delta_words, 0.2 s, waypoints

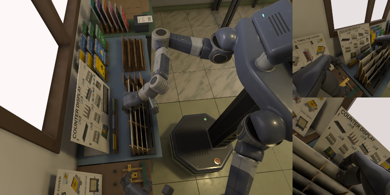R -90 809 377, -13 99 -2, -98 -13 -12, 0, tips 16 41 124, 24 55 125, 9 54 125, -9 40 59, -19 35 58. L -39 748 63, 7 83 56, 97 9 -25, 57, tips 15 -11 124, 24 -82 125, 6 -83 125, -10 -40 66, -22 -39 60. Base. Camera 1750, -1 87 49, 100 1 0

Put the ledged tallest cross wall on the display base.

R down 2 tipaway 0 open 1t500498500i500502500m500502500r500500500l500500501 L right 0 open 1t500500500m500500500l500500500 B500500500
